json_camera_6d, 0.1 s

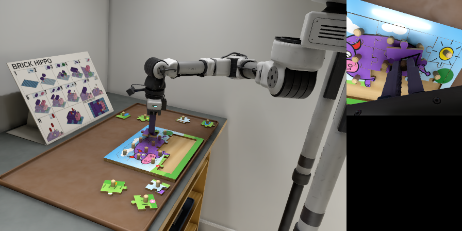R -79 47 1028, -10 93 36, -11 -37 92, 11. Base. Camera 482, 10 -93 -35
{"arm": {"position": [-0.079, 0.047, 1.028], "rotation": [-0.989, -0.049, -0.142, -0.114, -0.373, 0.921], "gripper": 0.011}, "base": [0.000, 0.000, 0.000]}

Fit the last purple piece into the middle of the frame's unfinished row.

{"arm": {"position": [-0.042, 0.064, 0.995], "rotation": [-0.996, -0.081, -0.042, -0.009, -0.362, 0.932], "gripper": 0.000}, "base": [0.000, 0.000, 0.000]}
